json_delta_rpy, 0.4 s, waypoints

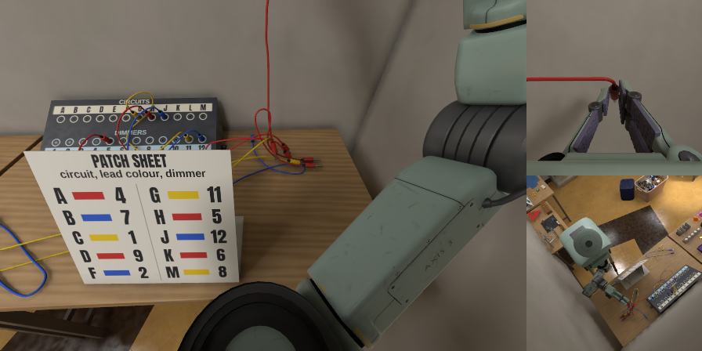R 752 -64 1501, 97 25 5, -4 -3 100, 15. Base. Head -2 47. Camera 236 -3 1313, 68 -2 -73, -3 -100 0

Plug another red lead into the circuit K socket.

{"arm": {"position": {"x": 0.6, "y": -5.8, "z": 26.5}, "rotation": {"roll": -0.5, "pitch": -2.6, "yaw": 0.4}, "grip": 0.00}, "base": {"forward": 0.2, "left": 0.0, "turn_left": 0.0}}
